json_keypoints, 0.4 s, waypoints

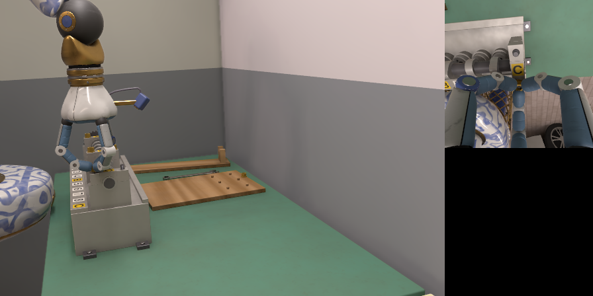R 321 -219 149, -1 0 -100, -56 -83 0, 8, tips 0 -12 132, 10 7 132, -10 6 133. Base. Camera 305 -1027 353, 29 93 -22, 95 -30 -4
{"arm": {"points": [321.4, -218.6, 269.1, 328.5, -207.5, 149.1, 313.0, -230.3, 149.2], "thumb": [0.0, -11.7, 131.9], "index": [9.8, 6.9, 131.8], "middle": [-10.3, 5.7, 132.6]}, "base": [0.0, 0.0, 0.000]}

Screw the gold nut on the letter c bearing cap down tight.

{"arm": {"points": [322.4, -218.3, 269.3, 331.7, -217.6, 149.3, 311.8, -220.0, 149.4], "thumb": [0.0, -7.7, 129.3], "index": [5.3, 3.3, 128.5], "middle": [-3.2, 1.7, 127.6]}}
